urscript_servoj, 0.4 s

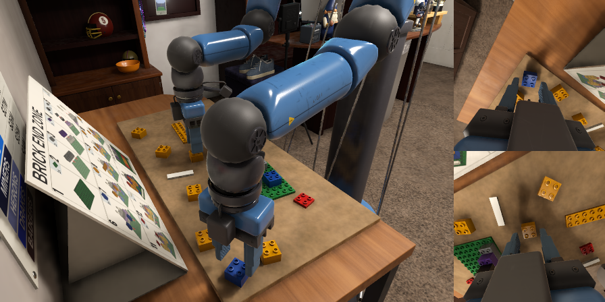R joints -25 23 73 0 -96 38, 530 -3 60, 0 0 -100, -22 -98 0, 43. L joints 14 36 52 0 -88 12, 624 349 60, 0 0 -100, 43 -90 0, 43. Torso joints 740. Base. Camera 776 605 446, -41 -74 -54, -86 51 -4
servoj([-0.4406, 0.4073, 1.2723, -0.0007, -1.6779, 0.6578]) # right
rq_move(137) # right
servoj([0.2404, 0.6301, 0.9027, -0.0010, -1.5304, 0.2018]) # left
rq_move(137) # left
set_torso([0.740])
set_base([0.000, 0.000, 0.0000])

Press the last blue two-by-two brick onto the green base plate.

servoj([-0.4415, 0.4071, 1.2720, -0.0016, -1.6765, 0.6583]) # right
servoj([0.2408, 0.6398, 0.8360, -0.0008, -1.4739, 0.2013]) # left
set_base([0.000, 0.000, -0.0002])
